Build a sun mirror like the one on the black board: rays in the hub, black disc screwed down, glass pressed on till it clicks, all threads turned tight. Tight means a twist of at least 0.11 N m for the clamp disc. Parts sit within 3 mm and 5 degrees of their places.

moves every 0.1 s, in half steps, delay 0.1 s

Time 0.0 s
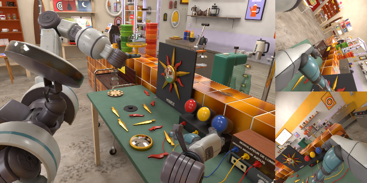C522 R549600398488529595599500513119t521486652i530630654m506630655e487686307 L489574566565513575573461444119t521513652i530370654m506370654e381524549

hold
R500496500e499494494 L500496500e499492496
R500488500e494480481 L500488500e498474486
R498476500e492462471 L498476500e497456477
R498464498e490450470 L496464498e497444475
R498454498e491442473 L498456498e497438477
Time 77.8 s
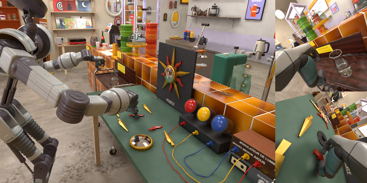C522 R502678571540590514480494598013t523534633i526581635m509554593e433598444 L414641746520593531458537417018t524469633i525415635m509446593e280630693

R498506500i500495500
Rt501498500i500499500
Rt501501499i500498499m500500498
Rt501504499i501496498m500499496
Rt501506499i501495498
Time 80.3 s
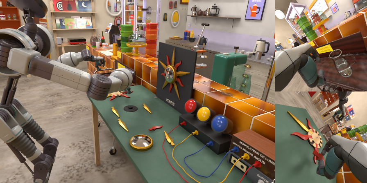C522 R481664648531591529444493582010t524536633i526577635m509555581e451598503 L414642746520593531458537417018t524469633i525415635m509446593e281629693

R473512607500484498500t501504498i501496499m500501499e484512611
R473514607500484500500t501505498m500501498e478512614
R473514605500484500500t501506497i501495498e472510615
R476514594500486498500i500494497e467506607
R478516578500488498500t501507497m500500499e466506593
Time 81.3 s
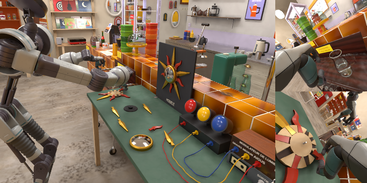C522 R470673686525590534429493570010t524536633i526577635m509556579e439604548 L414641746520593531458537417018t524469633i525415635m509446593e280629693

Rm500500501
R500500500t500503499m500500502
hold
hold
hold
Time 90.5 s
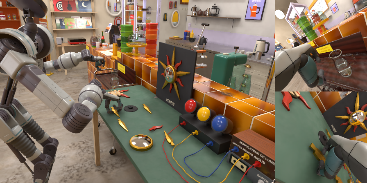C522 R464678579524591465589494545011t523535632i526580634m509554590e429627469 L414641746520593531458537417018t524469633i525415635m509446593e280629693

R500474502m500500496
R502450512t501504499i501494499m500500496
R502438531t500502499i501497499m500500496e526482531
R506448563i500497499m500500496e532486564
R508470594t499501499i500497499e529496594
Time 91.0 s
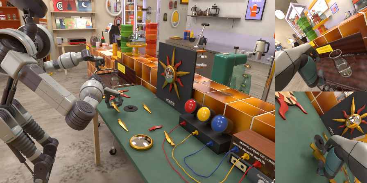C522 R464667583524591465589494545011t524535633i526580635m509554584e432624472 L414641746520593531458537417018t524469633i525415635m509446593e281629693

R510484610m500501498e523502610
R510492614500498500500e516502611
R510498612t500502499i501496499e511502608
R510504610t500503499i501495499m500501499e505500607
R510512610i501495498m500501498e499500605
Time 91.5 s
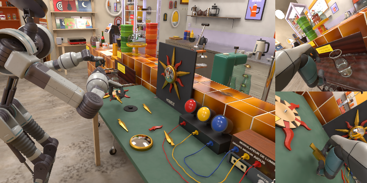C522 R467664612524590465589495546012t524535633i526580635m509555581e437624500 L414641747520593531458537417018t524469633i525415635m509446593e281629693

R511518608t500504498i501494497e494498600
R510520598t501505498e489498589
R508520582502498498500i501494498e489498573
R504526551t500505498
R503528523
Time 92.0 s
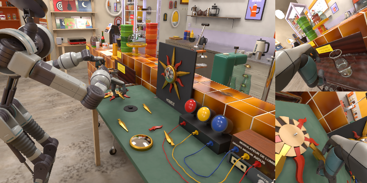C522 R469669637524590464589495546012t524535633i526579635m509556579e436623526 L414642747520593531458537417018t524469633i525415635m509446593e281629693

R503522504
R500516500t500503499i500496499m500500499
Rt500501499i500497499
Rm500500501
Rm500500502
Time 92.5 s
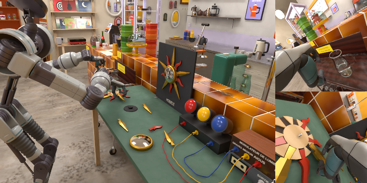C522 R469673638525591465588494546012t524535633i526580635m509556578e434625528 L414641746520593531458537417018t524469633i525415635m509446593e280630693

hold
hold
R498506502498500502500e505492505
R494510503496500503500m500499501e509484509
R494514503498500504500e509482509
R498514502e507486505
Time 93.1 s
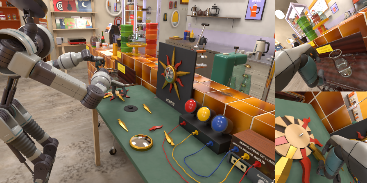C522 R468674638524590464588495546012t524535633i526580635m509556581e435624529 L414641746520593531458537417018t524469633i525415635m509446593e280630693

R500514500e504494502
R500508502
R500504502
hold
hold
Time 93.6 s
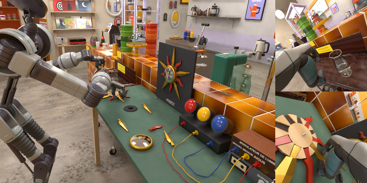C522 R468677639523590464589496546012t524535633i526580635m509555581e436622530 L414641746520593531458537417018t524469633i525415635m509446593e280629693

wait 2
Ri500498499
Rt499500500i500499500
Rt500499500i500501500
hold
Rt500498500i500501500
Ri500501500
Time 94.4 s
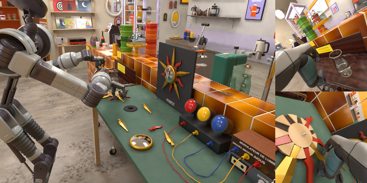C522 R468677639523590464589496546014t523534633i526581636m509555581e436622530 L414641746520593531458537417018t524469633i525415635m509446593e280629693

Rt500494501i499506499m500500501
Rt500495500m500499506
Rt501498500m500500507
Ri500501500m500500508
Rm500500506
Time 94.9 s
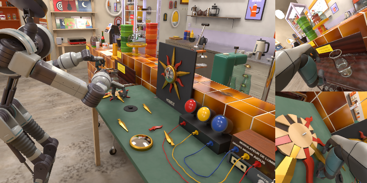C522 R468677639523590464589496546021t524529633i525587635m509554587e436622530 L414641746520593531458537417018t524469633i525415635m509446593e280629693

hold
R500492500m500500502
R498480500
R505462495m500500501
R514448486
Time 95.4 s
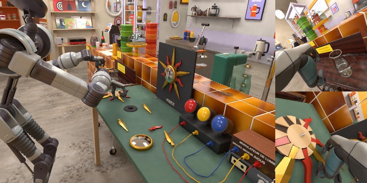C522 R468674639523590464588496546020t524530633i525587635m509554592e436621530 L414641747520593531458537417018t524469633i525415635m509446593e280629693

R534448468500504500500e524472473
R555462444500506500500e526474453
R571476428500506500500e524480436
R576484423500506500500e521484432
R578486423500506498500e516484434
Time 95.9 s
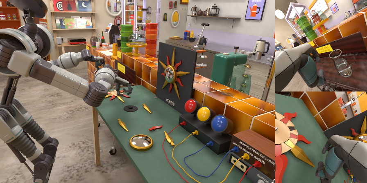C522 R480664626522590463590496543020t524530633i525587635m509554593e441616520 L414642746520593531458537417018t524469633i525415635m509446593e280630693

R576490425500506498500e512484433
R574496425e510486435
R576502423500506500500e508488438
R576506423500506498500e505490442
R576508425502506498500e503490444
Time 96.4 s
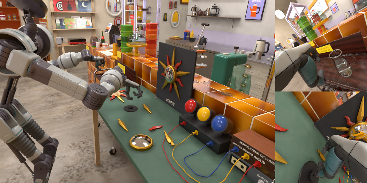C522 R501663606520590462592495538020t524530633i525587635m509554593e445612503 L414642746520593531458537417018t524469633i525415635m509446593e280630693

R569514430502506498500e500492450
R560512439
R548510452500502498500
R534506466500502498500
R521504480
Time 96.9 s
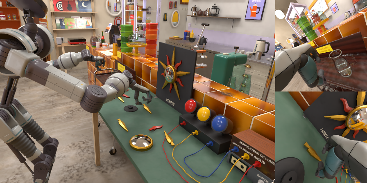C522 R517666590520590462593494535020t524530633i525587635m509554593e445610491 L414641746520593531458537417018t524469633i525415635m509446593e280630693

R512502487500502500500
R505502493
hold
R500500500
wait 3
R505510511500498500500
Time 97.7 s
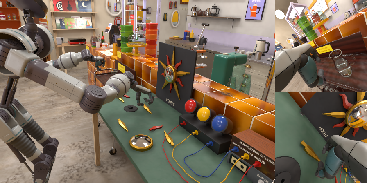C522 R519666588520590462594494534020t524530633i525587635m509554593e445610490 L414641746520593531458537417018t524469633i525415635m509446593e280630693

R508520519500496500500
R510536530500494500500
R514544530500494498500e498508530
R509542523
R505532509500498498500
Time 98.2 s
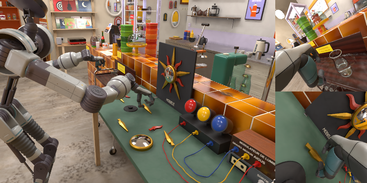C522 R521673593521590463593494537020t524530633i525587635m509554593e444612495 L414641746520593531458537417018t524469633i525415635m509446593e280630693

R500524500
R500514498
R500508498
hold
hold
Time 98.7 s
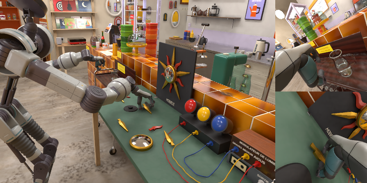C522 R522678594522590463592493538020t523530632i525587635m509554593e444614497 L414641746520593531458537417018t524469633i525415635m509446593e280629693

Rt501503501i500497500
Rt501504501i501495500
hold
Ri501495500
Rt501502500i500495500
Rt501502500
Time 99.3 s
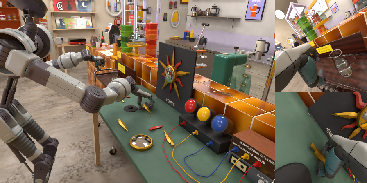C522 R522678594522590463592493538014t523533633i526582635m509554593e444614497 L414641746520593531458537417018t524469633i525415635m509446593e280629693

Rt501499500i500500499
Rt501502500i500498499m500500497
Rt502504499i501495498m500499496
Rt502505499
R500498500t501506499i501493498m500500496
R500486500m500500496
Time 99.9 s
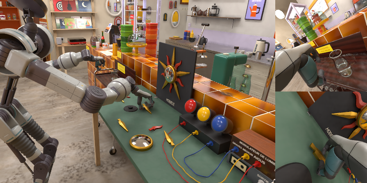C522 R522678594522590463592493538011t523535632i526579635m509553589e443614497 L414641746520593531458537417018t524469633i525415635m509446593e280629693

R500464504500498500500t501504499i501494498m500500496
R495442511500494500500t501503499i501496499m500500496
R484442528500486500500t500502499i500497499m500500496e514472498
R473460551500474500500m500501497e513476506
R466478566500466500500e509486511
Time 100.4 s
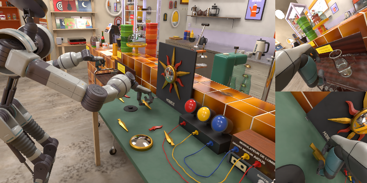C522 R520668597524590465590493543011t524535633i526579635m509554583e445610495 L414641746520593531458537417018t524469633i525415635m509446593e280629693

R463488572500464500500m500501499e506492515
R465488574500464500500m500501499e506490517
R465490572500462502500t500503498i501495498m500501498
R463492572500462502500t500504498
R463494570502462500500t500505498i501494498
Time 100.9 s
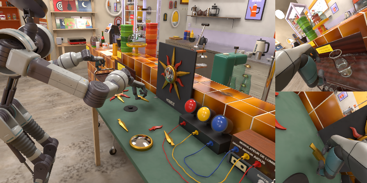C522 R512664616534590473572493569012t524535633i526579635m509555581e447607500 L414641747520593531458537417018t524469633i525415635m509446593e280630693

R463496572502462500500i501493497m500501499e505490521
R465498570502464500500t500506498e507484525
R465500572500464502500
R465504572500462502500
R465508570502462502500
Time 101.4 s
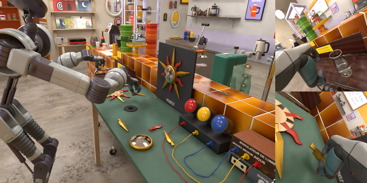C522 R502663635541590486545494589012t523535633i526579635m509556579e449604506 L414641746520593531458537417018t524469633i525415635m509446593e281629693

R465510570502462500500
R467510570502462500500e505484539
R467512570502462500500e505478543
R467514570500464502500
R467514570500464502500
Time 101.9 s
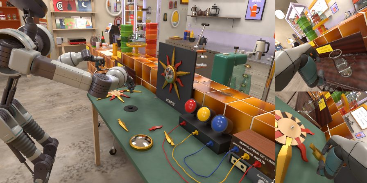C522 R493665655544590501511494599012t523535633i526579635m509556579e449600517 L414641746520593531458537417018t524469633i525415635m509446593e281629693

R470514565502466502500
R473516555502470502500
R481518540502478500500
R489522521500488500500
R497524506e491524507
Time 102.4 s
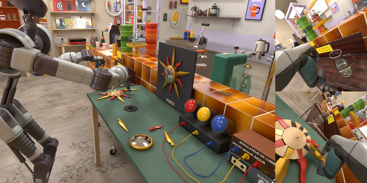C522 R485669671541590513484493598012t523535633i526579635m509556579e448597530 L414642747520593531458537417018t524469633i525415635m509446593e280629693

R500516502t501503498i501495498m500500499e488532501
R500512500t501502499i501497499m500499500e490526499
R500502500m500499501
Rm500499502
Rm500500502
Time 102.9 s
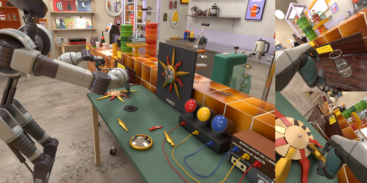C522 R485673672541590513482494598012t524535633i526579635m509555579e446602531 L414641746520593531458537417018t524469633i525415635m509446593e281630693

hold
hold
R502506498500502500500
R502514498500504498500
R502518498
R500516500
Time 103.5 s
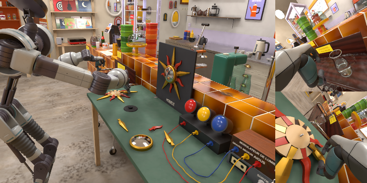C522 R485675672541590513483494598012t524535633i527580635m509556581e446603531 L414641746520593531458537417018t524469633i525415635m509446593e280630693

R500510500
R498508500
hold
hold
hold
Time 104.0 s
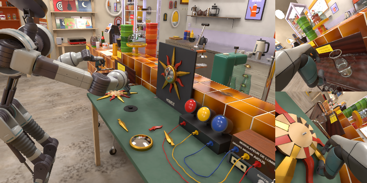C522 R485677672542590513484494598012t524535633i527580635m509556581e445605531 L414641746520593531458537417018t524469633i525415635m509446593e280630693

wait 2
Rt500501499i500498499 L508502487500504502500
Rt500500501i500499500 L516504472500508502500e503492508
Rt500499500i500501500 L528506451501512504500e506490513
R500498500 L536508434501518506500e514490514
R500488500t500499500i500501500 L546510419499522506500e522490519
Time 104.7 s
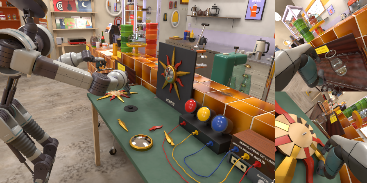C522 R485677672542590513484494598014t524534633i526581636m509556581e445605531 L419642739520593530451536421018t524469633i525415635m509446593e281628694

R500472498t500498500i500501500 L552512408499524506500e530490522
R500454486500502500500t500495500i499506500m500500501 L555512402499526508500e535490525
R498444466502504502500m500499506 L555510402499526508500e543488528
R494460433502508502500m500499509 L555512402499526508500e547488528
R493480406502512502500m500499509 L555512402501526506500e551492525
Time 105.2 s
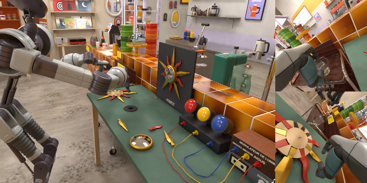C522 R485668667542590513486493599021t524529633i526586636m509555584e448601526 L432645714520594526433533434018t524469633i525415635m509446593e290626700

R493488392502514502500t501500500m500500506 L556510402501526506500
R491492390501514504500 L555512402501526508500
R489490392503514504500m500500502 L554512404501526508500
R491490392504514502500e487508392 L554512404501526506500
R491492390502514502500 L555514402501528506500
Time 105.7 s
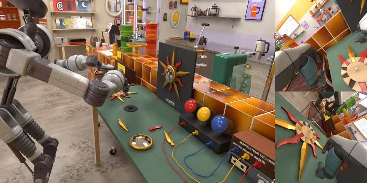C522 R482664639541591510498490599021t524529633i525587636m509554592e448605498 L447648688519595524417529452018t524469633i525415635m509446593e306626705

R491490392502514502500 L555512402501528506500
R489492392501514504500 L554514404501526506500
R491492392501514504500e472500400 L554512404501526506500
R493488392502514502500e470494402 L555514402501526506500
R491490392502514502500e464494401 L555512402503526504500
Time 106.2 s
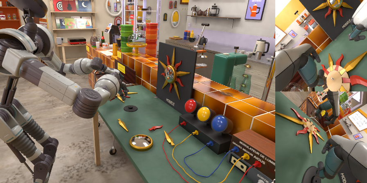C522 R480661610540591507511488599021t524529633i525587636m509554593e442607470 L461652662519595523407525474018t524469633i525415635m509446593e326633702

R491488392502514502500e460492402 L554512404503526504500
R491484392502514502500e456486404 L554512404503526504500
R491484394502514502500e451482407 L555512402503526504500
R491486394504514502500e447480409 L555512402505526505500
R491486394504514502500e445476408 L555514402505526505500
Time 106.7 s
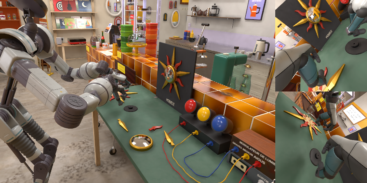C522 R478658581540592504524486596021t524529633i525587636m509554593e430604444 L476654636520595522402521498018t524469633i525415635m509446593e348641692

R491484392502514502500 L553514402504526502500
R491480392502514502500 L555512402504526502500
R491480394502514502500 L554512404506526503500
R491482394502514502500 L553512402506526503500
R491482394504514500500e429452423 L553512402506526503500e569500448
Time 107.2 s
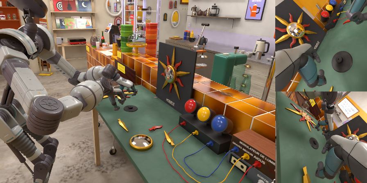C522 R475653553539592502536483592021t525529633i525587636m509554593e414597421 L490658610522595524404517522018t524469633i525415635m509446593e368645678

R491480394504514500500 L555512402506526501500e569496448
R491478394504514500500 L554512404506526501500e567494448
R491480394502514502500 L552514404504526500500e563494443
R491478392502514502500 L552512404504526500500e563490443
R491476394504514500500 L555512402506526501500e564486441
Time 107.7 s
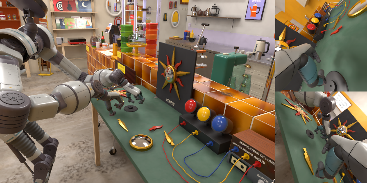C522 R473647525538592499548481586021t525529633i525587636m509554593e394583402 L504661584526594524412513545018t524469633i525415635m509446593e387645663

R491480396504512500500 L555514402506526499500e562484439
R492482406502512500500 L555512402506526499500
R494484421502510500500 L552512404504526499500
R495488443502508500500 L552512404504526499500
R499492462 L552514406504524499500
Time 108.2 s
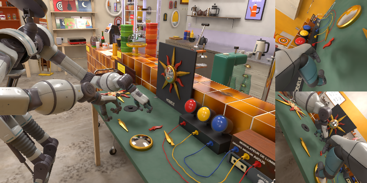C522 R471642500538592498557478580021t524529633i525587636m509554593e373568390 L519664558532592523425509565018t524469633i525415635m509446593e404640646

R499496478500504502500 L549512413504522499500
R500498486 L542510425504520499500
L531508445502516498500
L521506464500510498500
L512504481500506498500
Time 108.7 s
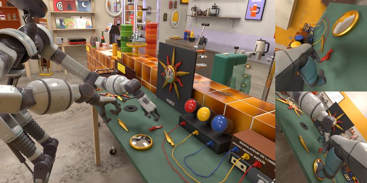C522 R471642496537593497559479578021t524529633i525587636m509554593e368565389 L530666539536591522438506578018t524469633i525415635m509446593e415633630

L505502489
L502502496
hold
L500500500
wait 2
L503506488500504500500
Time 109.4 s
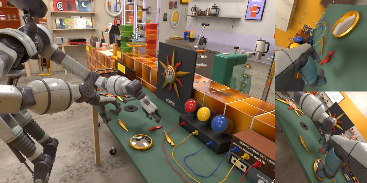C522 R471641496537593497559479578021t524529633i525587636m509554593e369565389 L531667536537590521439507579018t524469633i525415635m509446593e417632627

L505512474500506500500
L509524461500510500500e511492475
L510532455498510500500e512492471
L506534467498506500500e505498476
L502532486e498506486
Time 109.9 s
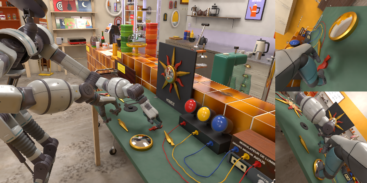C522 R471642496537593497559479578021t524529633i525587636m509554593e369565389 L533672528538590519444507583018t524469633i525415635m509446593e419631622

R500500500 L500524498500502500500e495508495
L500514502
L500508502
Lt501501501
hold
Lt501502501
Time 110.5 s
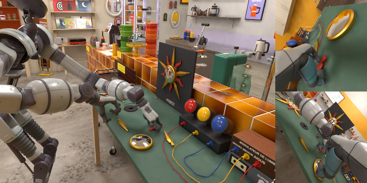C522 R470642496537593497559479578021t524529633i525587636m509554593e369565389 L533676527539590518445507583017t523468632i525415635m509446593e418632620

Lt501500501i500501500
Lt501496501i501505500
hold
L502506500
L502506500i500504501
Li500504501
Lt501502500i499500500
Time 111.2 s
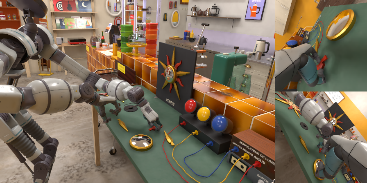C522 R470641496537593497559479578021t524529633i525587636m509554593e369565389 L533676527539590518445507583012t523465633i526420635m509446593e418632620

Lt501500499i500501499m500500499
Lt501497499i501503498m500500496
Lt501495499i501506498
L500502502m500500496
L500492500t501495499i501506499m500500496
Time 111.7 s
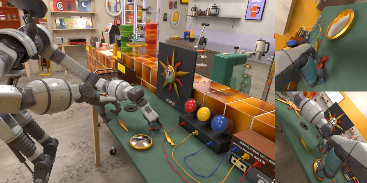C522 R471642496537593497559479578021t524529633i525587636m509554593e369565389 L533676527539590518445507583010t524464632i526422634m509446590e418632620

L500474502t501494499m500500496
L495450511500498500500t501495499m500500496
L487438525500494500500t500497499i500503499m500500496
L469454553500486500500i500502499m500500496
L454476579500478500500i500503499
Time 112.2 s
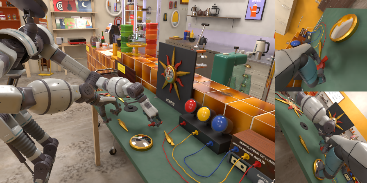C522 R471641496537593497559479578021t524529633i525587636m509554593e369565389 L531667529538590519444507582009t524464633i527422635m509446584e419631624

L446492592500476500500t501496499i501504499m500499497
L448492594502476500500i501505498
L446494596502474502500t501495498e453522569
L446494596502474502500t501494498i501506498m500499499
L446494594502474500500i501506497
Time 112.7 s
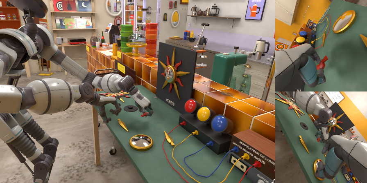C522 R471641496537593497559479578021t524529633i525587636m509554593e368565389 L518663552534590526428507569010t524464633i526422635m509445580e407638641

L446496594502474500500t501493497i501507497
L446496596502474502500
L446496596502474502500
L446496594502474502500e450506558
L446498594502474500500
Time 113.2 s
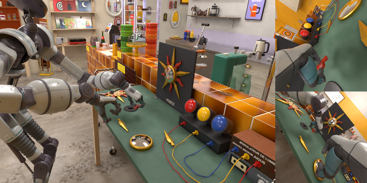C522 R471642496537593498559479578021t524529633i525587636m509554593e368565389 L504661577527591532414508551010t524464633i526423635m509444579e393643657

L448498596502474500500
L446502596502476502500
L446500596502476502500
L446502596502474500500e445496554
L446504596502474500500
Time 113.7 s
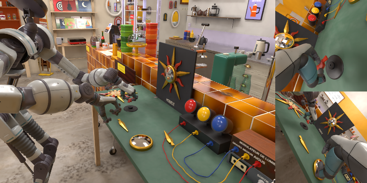C522 R471642496537593498559479578021t524529633i525587636m509554593e368565389 L490661602519591537405507531010t524464632i526423635m509444579e378644672

L446504596502474502500
L448504596502474502500
L448506596502474500500
L446510596502474500500e438482549
L446508594502474502500e440476549
